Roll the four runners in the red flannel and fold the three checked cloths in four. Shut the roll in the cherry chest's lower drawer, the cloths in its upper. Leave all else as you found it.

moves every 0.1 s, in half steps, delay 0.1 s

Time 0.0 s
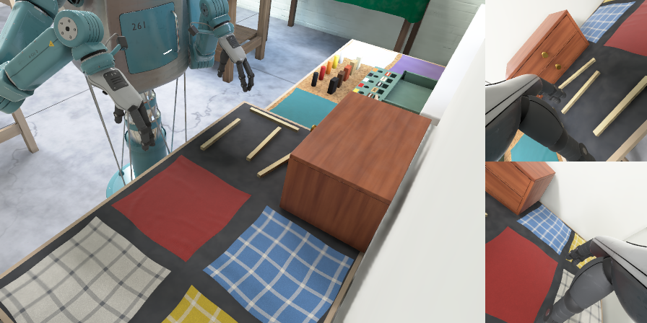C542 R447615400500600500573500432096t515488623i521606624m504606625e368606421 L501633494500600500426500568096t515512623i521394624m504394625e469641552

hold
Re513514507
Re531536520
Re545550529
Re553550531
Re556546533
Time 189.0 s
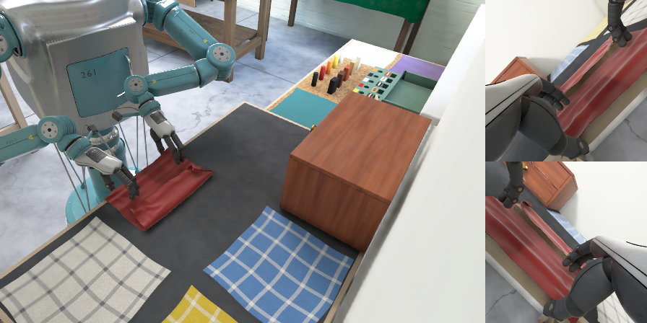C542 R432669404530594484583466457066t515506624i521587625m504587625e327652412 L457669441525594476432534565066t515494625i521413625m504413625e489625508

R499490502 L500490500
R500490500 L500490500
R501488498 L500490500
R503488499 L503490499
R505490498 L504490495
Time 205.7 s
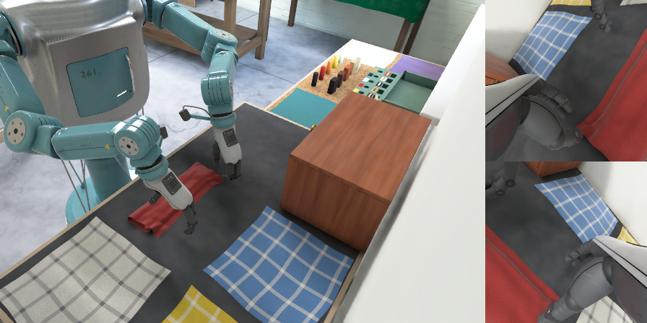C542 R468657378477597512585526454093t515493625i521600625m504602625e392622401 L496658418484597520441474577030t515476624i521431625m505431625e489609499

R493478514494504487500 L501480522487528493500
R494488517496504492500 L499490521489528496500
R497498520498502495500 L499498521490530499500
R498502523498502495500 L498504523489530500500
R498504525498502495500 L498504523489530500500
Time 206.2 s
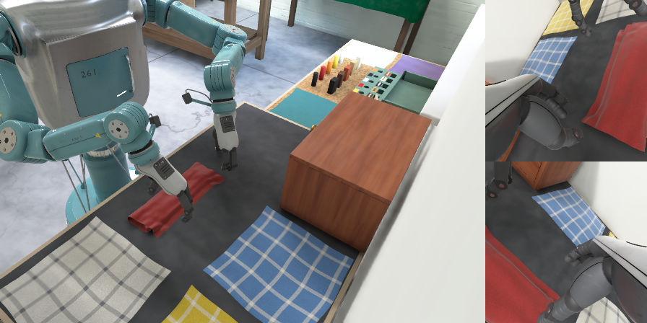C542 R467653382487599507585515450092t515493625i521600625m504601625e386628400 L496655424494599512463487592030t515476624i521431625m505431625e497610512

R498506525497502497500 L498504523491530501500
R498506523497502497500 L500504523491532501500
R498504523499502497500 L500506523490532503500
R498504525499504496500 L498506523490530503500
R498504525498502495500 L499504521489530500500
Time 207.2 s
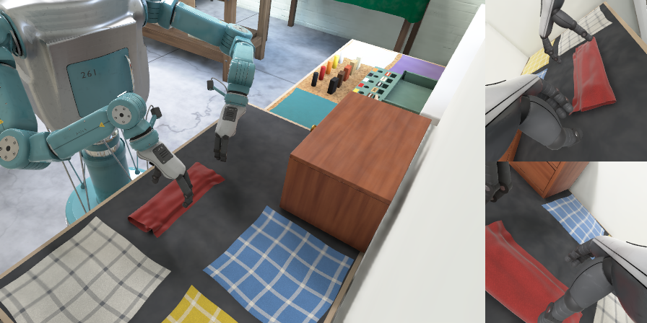C542 R466655395495600503583506445092t515493625i521600625m504601625e382635402 L496657435495600496519505598030t515476624i521431625m505431625e501616531

R498504525497502497500 L500506523491530501500
R498506523497504497500 L501506522491530501500
R498504523 L499504521491532501500
R498504525498502495500 L498506523491532501500
R498504525498502495500 L500506523489530500500
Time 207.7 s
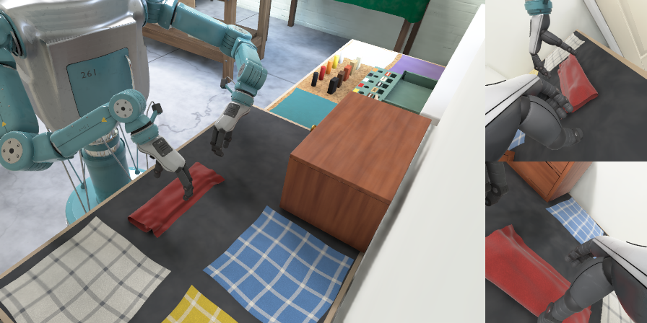C542 R466656401498600501582502443092t515493625i521600625m504601625e381638404 L495658441492599489546514588030t515476624i521431625m505431625e501619535

R498504518 L500504517493522502500
hold
L500500500500502500500
hold
L500500500
hold
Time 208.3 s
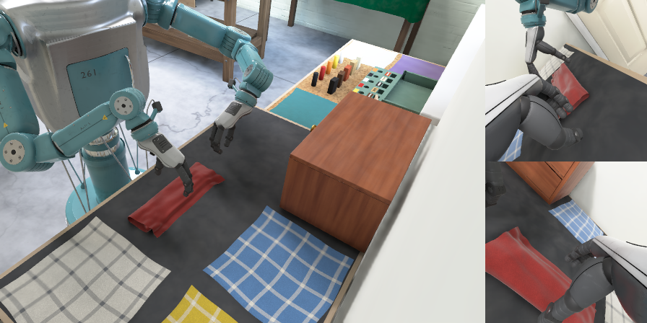C542 R465657404500600500582500443092t515493625i521600625m504601625e380640405 L495658443490598486557518580030t515476624i521431625m505431625e501620537

hold
R501500498
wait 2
R496498494i500499500m500499500 L498500495500494500500t500501500i500499500m500498500
R489498490t500506500i500493500m500493500 L493498491503490499500t500507500i500493500m500493500
R481496483t500511500i500488500m500488500 L488498485503482499500t500513500i500488500m500488500
R475494474t500510500i500489500m500488500 L484494479503474499500t500517500i500484500m500484500
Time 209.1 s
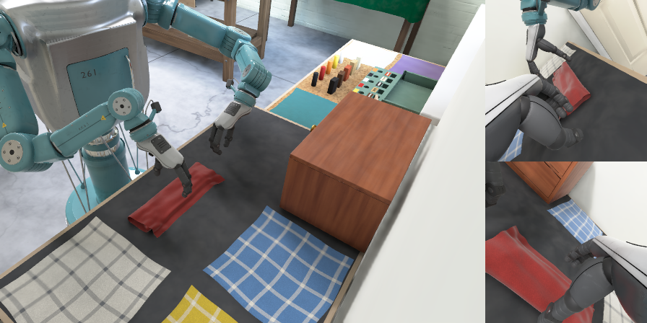C542 R465657403500600500582500443088t515495625i521597626m504598625e379640404 L495658442491599486554517583034t515477624i521429625m504428625e501620537

R470492470t500509499i500489500m500488500 L483494477504470499500t500518500i500483500m500483500
R468492470t500510500i500489500m500488500 L481494474504468499500t500518500i500482500m500483500
R468492470t500510500i500489500m500488500 L480494474504468499500t500516500i500487501m500485500e503486491
R469492468t500511500i500494500m500493500 L480494474503470499500
R468492470t500510500i500494500m500495500 L481494474503470499500i500497500
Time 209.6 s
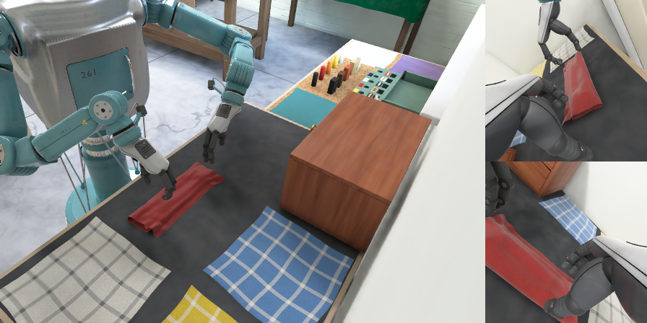C542 R457655395500600500582500443052t515511625i521578626m504578625e372640400 L490657436495599488530513595088t515505625i521401626m504402626e501618535

R468492470t500501500m500498500 L481496474504468499500
R468492470t501508498i500490498m500494499 L481494474504468499500
R469492468t500503500i500499500m500498500 L480492474504468499500
R468492470t500508499i500496500m500498500 L480494474504468499500
R468492470t499499501i500504501m500501501 L480494474504468499500
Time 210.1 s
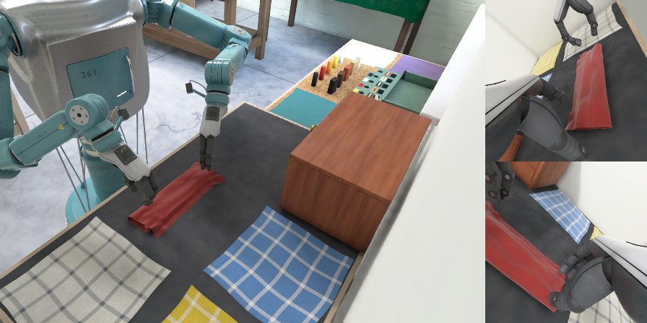C542 R448653387500600500582500443032t516522624i521569625m504571625e364639397 L485655430499600491502509600096t515509624i521398626m504398626e501617529

R468492470m500501500 L481494474503468499500
R469492468i500503500 L481494474503468499500
R468492470 L481496474504468499500
R468492470 L480496472504470499500
R468492472 L478500471502470501500
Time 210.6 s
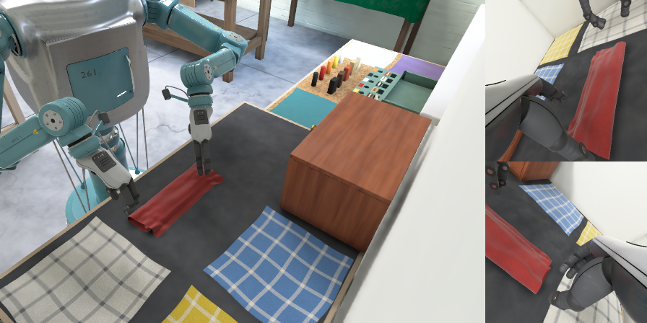C542 R440651379500600500582500443035t515522625i521572625m504572625e356637394 L480654423501600494473506596096t515509624i521398626m504398626e497618517

R467494473 L478504471502468501500e475498451
R464494475 L476506470502468501500e472496448
R464492475 L477504469502468501500
R466494475 L477506469502470501500
R467494473 L477506469502470501500
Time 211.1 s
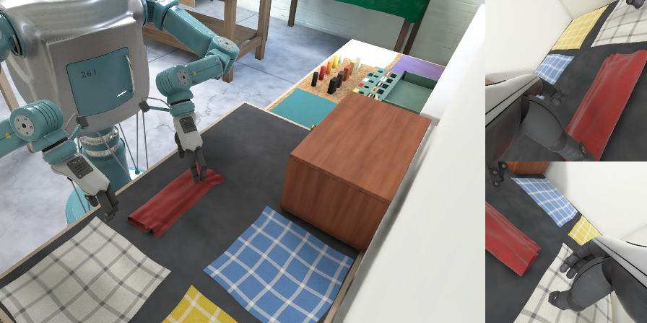C542 R431649372500600500582500443035t515522625i521572625m504572625e347635392 L474655415502600497446503584096t515509624i521398626m504398626e490618504

R466494475 L477506469502468501500
R464494475 L477506469502468501500
R466494475e468484495 L479508469502470501500
R470494477e470484494 L480510474502474501500e462486459
R478496484 L485514482502482501500e475484470
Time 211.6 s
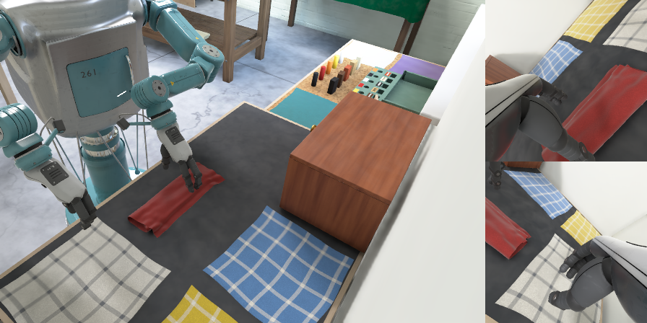C542 R422647365500600500582500443035t515522625i521572625m504572625e338632391 L468657407501600500424501565096t515509624i521398626m504398626e478618490

R489498490 L491518488500490500500e484490484
R496498494 L498522495e494496494
R497498497 L499522497500498500500e498498499
L500524500e502500501
R499500497 L500524500e502500501
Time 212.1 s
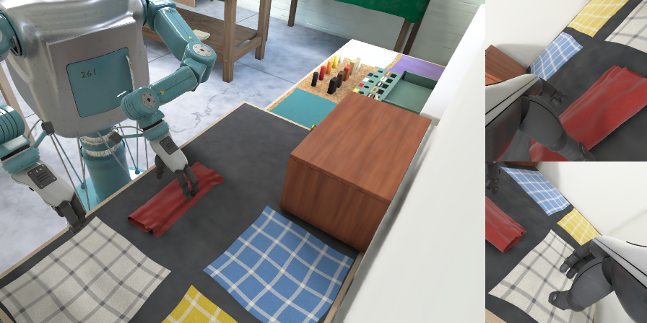C542 R418646362500600500582500443035t515522625i521572625m504572625e335630391 L466662404500600500418500558096t515509624i521398626m504398626e474615486

R499500497 L502524501e501504503
L500522500
R498500499 L499518502
L500512500
hold
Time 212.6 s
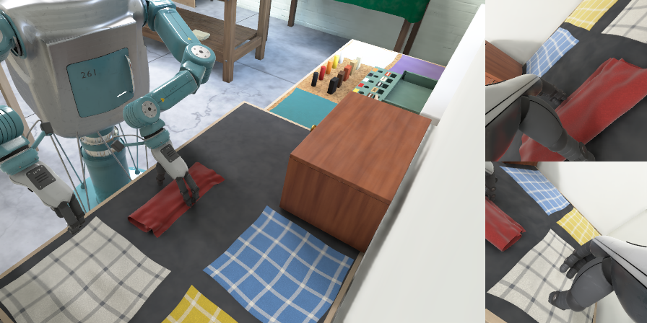C542 R418646362500600500582500443035t515522625i521572625m504572625e335630391 L466667404500600501418500557096t515509624i521398626m504398626e474617486

hold
hold
R501500498 Lt500494501i500502500m500504500
L497500501
R500500500 Lt500495500i500503500m500504500
Lt500497500i500504500m500504500
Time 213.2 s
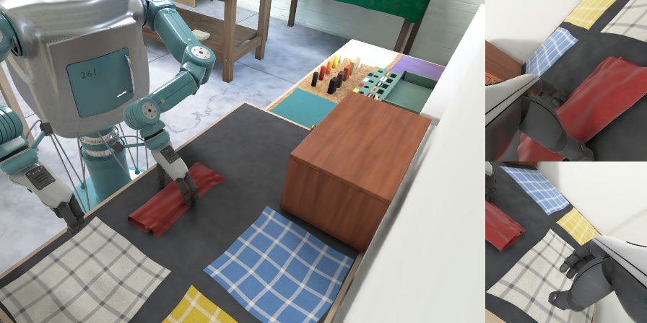C542 R418646362500600500582500443035t515522625i521572625m504572625e335630391 L466668404500600500418500558087t515504625i521401626m504401626e474617486

Lt500497500m500504500
Lt500497500i500503500m500505500
Lt500497500i500503500m500505500
Lt500497500m500505500
Lt500497500i500503500m500505500
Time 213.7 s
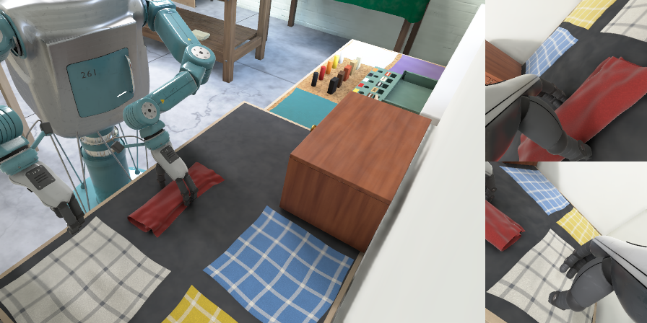C542 R418646362500600500582500443035t515522625i521572625m504572625e335630391 L466668404500600500418500558076t515499625i521407626m505408626e474617486

Lm500505500
Lt500497500i500503500m500505500
Lm500505500
Lt500497500i500503500m500505500
Lm500505500
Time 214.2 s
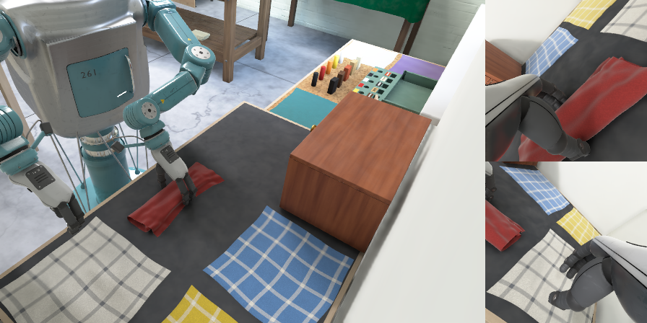C542 R418646362500600500582500443035t515522625i521572625m504572625e335630391 L466668404500600500418500558067t515495625i521410626m505416626e474617486

Lt500497500i500503500m500505500
Lt500497500m500505500
Li500503500m500505500
Lt500497500m499505500
Lt500497500i500503500m499505500
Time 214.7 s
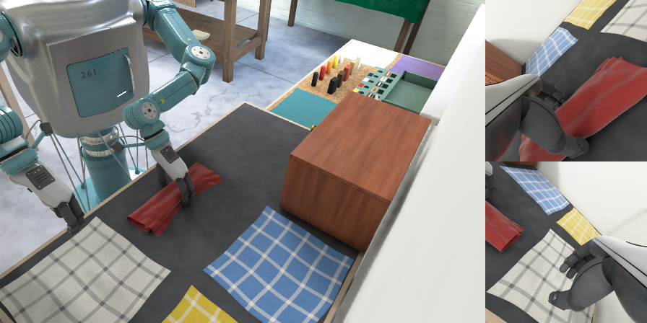C542 R418646362500600500582500443035t515522625i521572625m504572625e335630391 L466668404500600500418500558058t516492625i521414626m505423626e474617486

Lt500497500i500503500m500506500
Lt500496500i500503500
Lt500497499i500504499m500502499
Lt499501500i500504500
Li500505500
Li500505500m500501500
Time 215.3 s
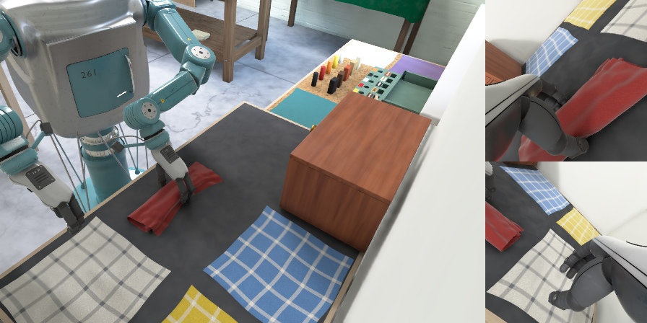C542 R418646362500600500582500443035t515522625i521572625m504572625e335630391 L466668404501600500418500558054t516492624i521420625m504425626e474617486

Li500506500
Li500506500
Li500505500
Lt500501500i500506500
Li500507500
